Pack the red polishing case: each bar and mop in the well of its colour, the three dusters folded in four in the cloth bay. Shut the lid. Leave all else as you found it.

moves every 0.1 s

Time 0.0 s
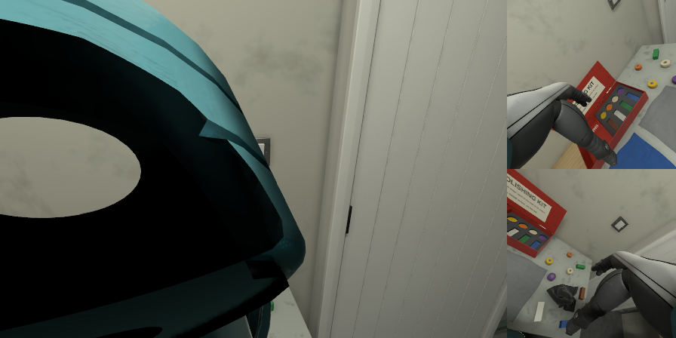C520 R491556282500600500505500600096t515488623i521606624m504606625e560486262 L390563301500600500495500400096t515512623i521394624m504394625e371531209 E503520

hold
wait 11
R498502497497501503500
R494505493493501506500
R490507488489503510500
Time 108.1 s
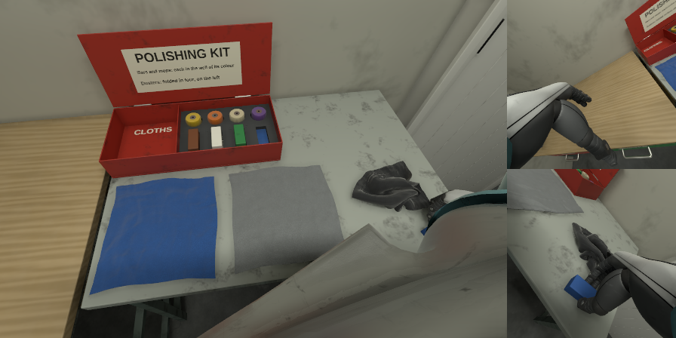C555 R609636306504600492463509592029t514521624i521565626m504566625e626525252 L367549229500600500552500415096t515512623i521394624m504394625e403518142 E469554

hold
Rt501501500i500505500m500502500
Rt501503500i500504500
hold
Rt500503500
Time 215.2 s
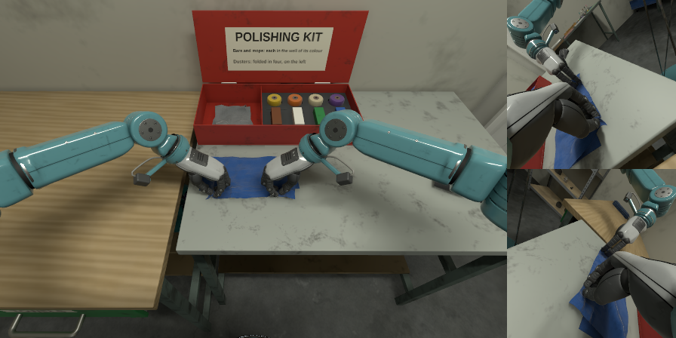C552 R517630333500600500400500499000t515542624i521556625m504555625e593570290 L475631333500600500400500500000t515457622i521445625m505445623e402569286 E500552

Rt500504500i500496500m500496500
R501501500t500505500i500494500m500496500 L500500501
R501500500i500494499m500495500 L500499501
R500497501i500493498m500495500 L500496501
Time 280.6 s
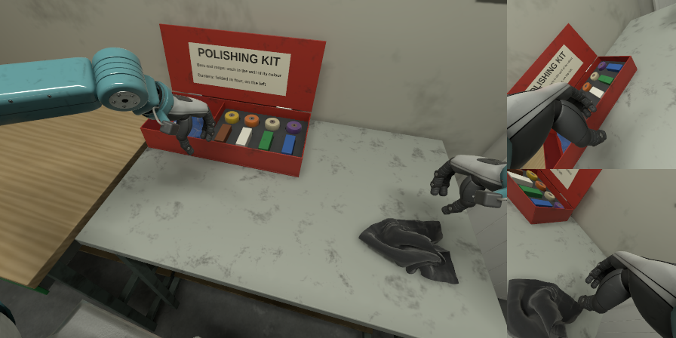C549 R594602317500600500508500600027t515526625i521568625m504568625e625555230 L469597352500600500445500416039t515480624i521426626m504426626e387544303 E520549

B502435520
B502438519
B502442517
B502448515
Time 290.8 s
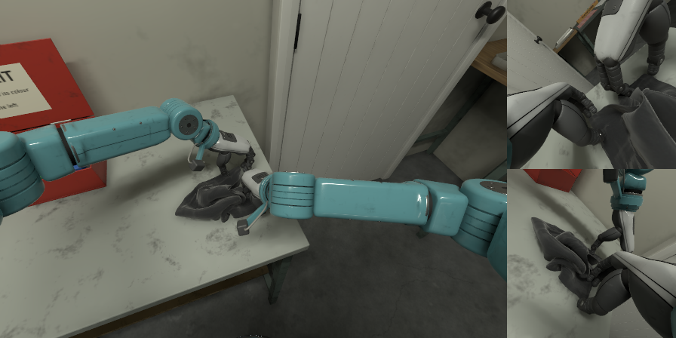C552 R501630325498600504461496592036t514521624i521572625m504572625e585579289 L489630350498600499409498458035t515479624i521429625m504428625e416564295 E500552

Rt501500500
Li500499500
hold
R500503500
Li501498500
hold
Rt502500500
Rt501502500i500499500m500499500 Lt500498500i499500500m500501500
Rt501508499i500495499m500497499 L499502499t500493499i499504500m500503500
R500503499t502513498i500492499m500496499 L498502499t501488498i499507499m500504499
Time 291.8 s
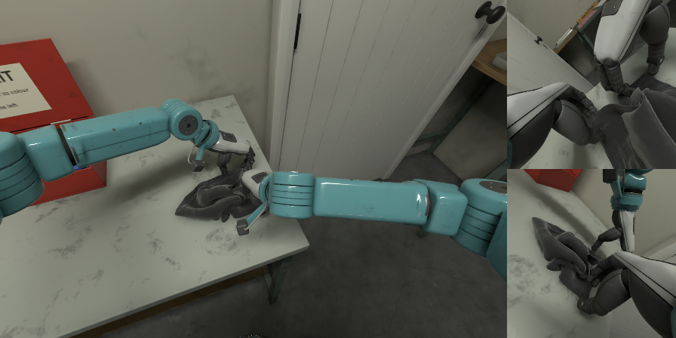C552 R501630325498600504460496592032t515523624i521569625m504570625e585579289 L489630350498600499409498458030t515475624i521429625m504430625e416564295 E500552

Rt502519496i500489498m500495499 L497502499t501483496i500512498m500506498e499497500
Rt501513497i500493498m500496499 L497502499t501485496i500511497m500506498e499497500
R501502500t501512497i500492498m500494499 Lt501489497i500509498m500506499e498498500
Rm500495499 L498501499t500494499i500505499m500505500
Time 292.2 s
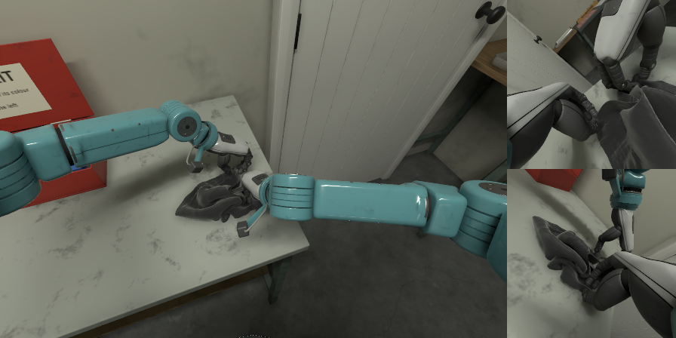C552 R501631324498600504461496592006t516540620i521559623m504564623e585579288 L488631349498600499409498458004t517459620i521442622m504437623e416563295 E500552

R501500499t501506499i500495500m500495500 L498500500t500496500i500504500m500504500
Rt500504499i500496500m500496500 L498500500m500503500
Rt500504499i500496499m500496500 L498500499t500495499i500505499m500504500
Rt500506498i499495498m500496499 L498500499t500494498i500506498
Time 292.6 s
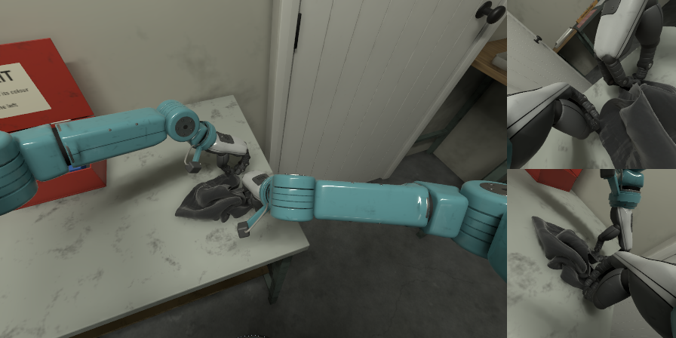C552 R502631324498600504461496592000t516543620i521557623m504559623e585579288 L487631349498600499409497458000t517457621i521443623m504441624e415563295 E500552

R500501499i499494498 L497500499t500494498m500504499
Rm500498500 L498500499t500493497i499507498m500503499
Rt500506498m500498500 L499500499
Ri500493498 Lt500493498m500502500
Rt501507498m500498500 Li500507498
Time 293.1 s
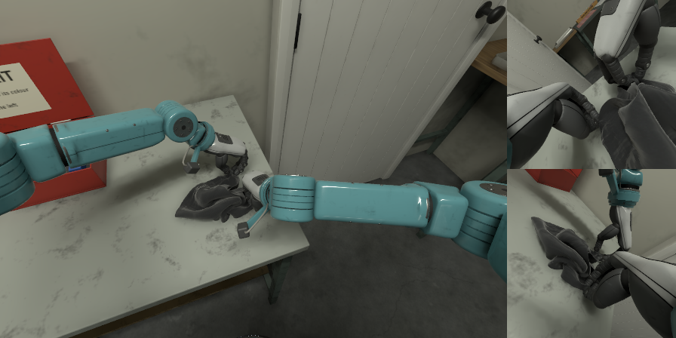C552 R502631324498600504461496592000t516543621i521557624m504556623e585579288 L487631348498600499409497458000t516457621i520444624m504445623e414563295 E500552

Ri500492498 Lt501492497
Lt501492497i500509497m500502500
Rt501508497i500492497m500498499 Lt501491497
Ri500491497m500498500
hold
Rt500509497 Li499510497m500502499
R501500500 L500500500t501490496
R501499499t500510497i499491497 L499499500
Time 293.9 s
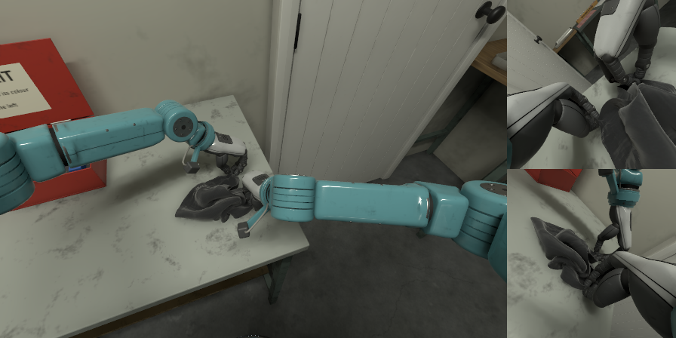C552 R502630324498600504461496592000t517543621i522556624m504554623e585579288 L487630348498600499409498458000t516457622i521444625m504447623e414563295 E500552

R501496499499500500500m500498500 L499496501500499499500
R501494499499499500500m500498499e501493504 L499493501i500510496m500502500
R501492500499499499500t501510496i499489496m500497499 L499491501501499499500
R501492499499499499500t501511496 L499492501501499499500t501489496
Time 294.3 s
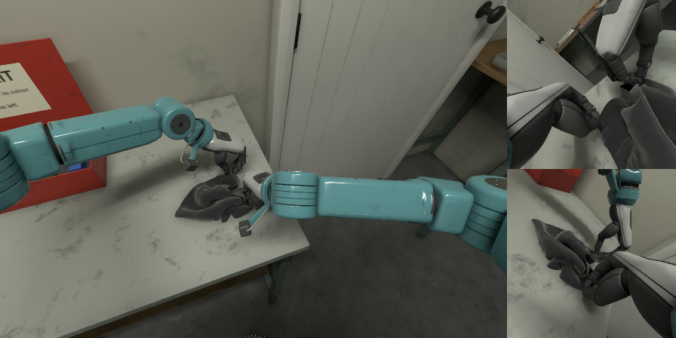C552 R502628323499600503460497592000t516544622i521556625m504553623e586577289 L486628349499600499410499457000t516457622i521445625m504448623e412562294 E500552

R500491499499499500500 L498491501501498499500
R501491499499498500500 L497490501500497499500i499510496
R502490499499497500500 L496489501500496499500m500502499
R502489499499496499500 L495489501500496500500t501489495i499511496
